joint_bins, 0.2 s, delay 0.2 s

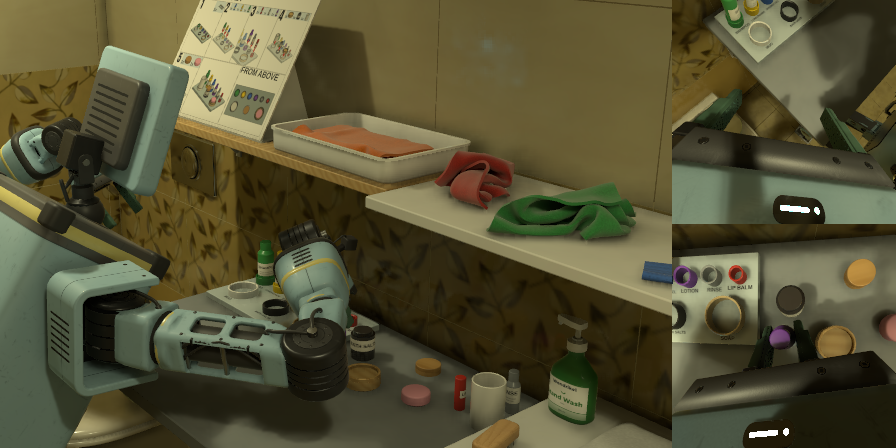R joints 121 63 -71 124 74 -83 48, 534 -262 95, 50 11 -86, 22 -98 0, 28. L joints 95 83 -15 139 119 -82 8, 354 257 207, 36 -51 -79, -82 -58 0, 110. Torso joints 265. Base. Camera -514 -1551 832, 60 74 -31, 78 -63 0

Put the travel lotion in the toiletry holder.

129 103 125 113 122 126 132 51 128 128 128 128 128 128 128 255 128 128 128 128
